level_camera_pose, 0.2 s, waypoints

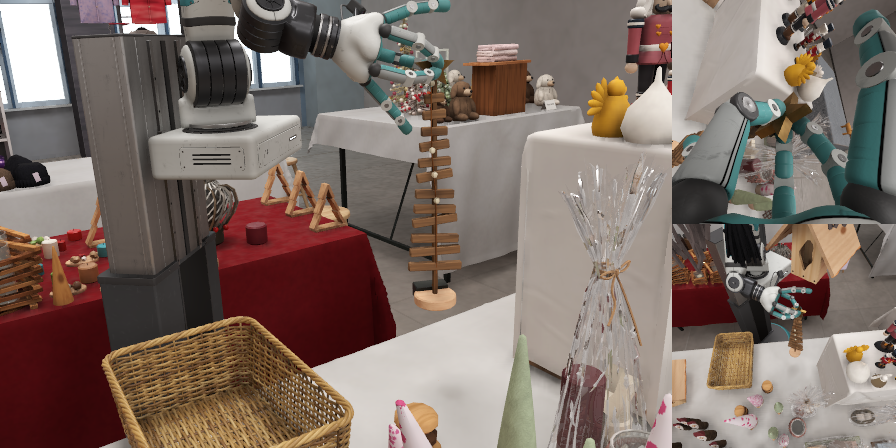R 140 34 907, 94 29 15, 15 0 -99, 6, tips 0 -11 146, 89 -29 145, 6 9 146, -6 9 146, -98 -32 141. Camera 558, -1 29 96, 100 4 0
R535509477594529515515500401006t500500500i500500500m500500500r500500500l500500500

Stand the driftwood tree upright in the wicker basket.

R526506470595529509509500400007t500523483m488482485r512482485l498499499
